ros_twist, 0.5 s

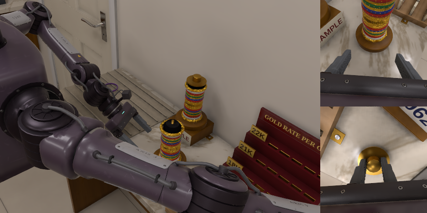R 402 -696 24, 0 0 -100, 65 -76 0, 29. L 415 -55 72, 36 -67 -64, -88 -47 0, 91. Base. Camera -62 -659 797, 54 59 -61, 76 -65 5

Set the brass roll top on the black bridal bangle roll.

right_twist: {linear: {x: 0.013, y: 0.097, z: 0.100}, angular: {x: -0.06, y: -0.38, z: 0.69}}
right_gripper: {position: 0.021}
left_twist: {linear: {x: -0.001, y: 0.000, z: 0.000}, angular: {x: 0.00, y: 0.00, z: 0.00}}
left_gripper: {position: 0.091}
cmd_vel: {linear: {x: 0.000, y: 0.000}, angular: {z: 0.000}}
